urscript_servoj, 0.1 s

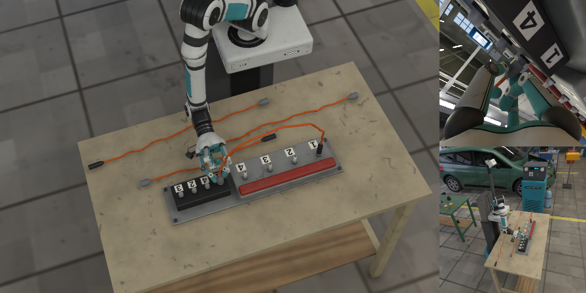R joints 48 42 133 128 72 101, 528 -242 888, 96 4 -26, -1 99 13, 13, tips 0 -21 151, -19 6 94, 7 10 143, -5 10 143, -26 -9 108. Torso joints 654. Base. Camera 1511 -444 2618, -53 11 -84, 27 96 -4
servoj([0.8425, 0.7407, 2.3191, 2.2337, 1.2531, 1.7696])
rq_move(233)
set_thumb([0.000, -0.021, 0.151])
set_index([-0.019, 0.006, 0.094])
set_middle([0.007, 0.010, 0.143])
set_ring([-0.005, 0.010, 0.143])
set_little([-0.026, -0.009, 0.108])
set_torso([0.654])
set_base([0.000, 0.000, 0.0000])

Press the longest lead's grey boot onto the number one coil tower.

servoj([0.8432, 0.7536, 2.3136, 2.2350, 1.2560, 1.7637])
rq_move(255)
set_thumb([0.000, -0.002, 0.141])
set_index([-0.020, 0.007, 0.093])
set_middle([-0.003, -0.003, 0.132])
set_ring([0.003, -0.003, 0.134])
set_little([-0.026, -0.008, 0.109])
